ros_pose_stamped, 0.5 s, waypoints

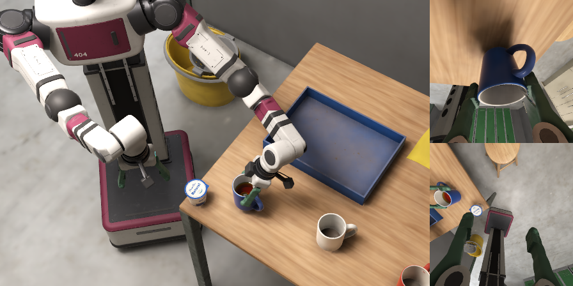R 511 87 347, 0 0 -100, 0 -100 0, 100. L 452 356 98, -9 -41 -91, 98 -21 0, 83. Camera 1347 245 1760, -54 2 -84, 15 99 -7
right_pose: {position: {x: 0.5112, y: 0.0865, z: 0.3468}, orientation: {x: 1.000, y: 0.000, z: -0.001, w: 0.001}}
right_gripper: {position: 0.1000}
left_pose: {position: {x: 0.4521, y: 0.3562, z: 0.0980}, orientation: {x: 0.758, y: 0.616, z: -0.168, w: 0.135}}
left_gripper: {position: 0.0831}

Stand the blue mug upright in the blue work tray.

right_pose: {position: {x: 0.5096, y: 0.0859, z: 0.3477}, orientation: {x: 1.000, y: 0.000, z: 0.000, w: 0.000}}
left_pose: {position: {x: 0.3986, y: 0.4090, z: 0.1578}, orientation: {x: 0.759, y: 0.614, z: -0.167, w: 0.137}}
left_gripper: {position: 0.0659}
